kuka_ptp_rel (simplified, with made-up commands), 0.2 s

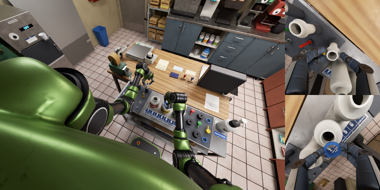R joints -27 7 104 11 -74 164, 499 17 180, -3 -1 -100, -72 -69 3, 36, tips 0 -28 145, 12 25 146, -12 25 146. L joints 11 24 76 33 -84 115, 638 273 153, -4 5 -100, 57 -82 -6, 36, tips 0 27 146, 12 -26 147, -12 -26 147. Torso joints 832. Base. Camera 93 34 933, 44 24 -86, 48 -88 0

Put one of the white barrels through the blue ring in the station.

R: PTP_REL {A1 2.76, A2 1.35, A3 -2.46, A4 4.53, A5 -0.14, A6 -1.49}
R: GRIP(21.3)
L: GRIP(36.6)
